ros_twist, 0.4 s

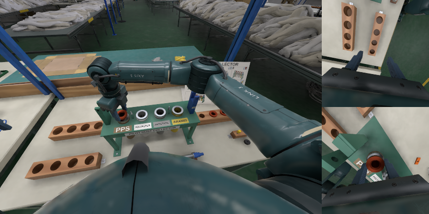R 429 112 241, 0 0 -100, 90 -44 0, 49. L 316 430 331, 1 0 -100, -100 0 -1, 70. Base. Head -10 48. Camera 107 -13 616, 66 -11 -75, -17 -99 0

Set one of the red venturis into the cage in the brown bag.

right_twist: {linear: {x: 0.000, y: 0.000, z: -0.025}, angular: {x: 0.00, y: 0.00, z: 0.00}}
right_gripper: {position: 0.042}
left_twist: {linear: {x: 0.000, y: 0.000, z: 0.000}, angular: {x: 0.00, y: 0.00, z: 0.00}}
left_gripper: {position: 0.070}
cmd_vel: {linear: {x: 0.000, y: 0.000}, angular: {z: 0.000}}
head: {pan: 0.00, tilt: 0.00}
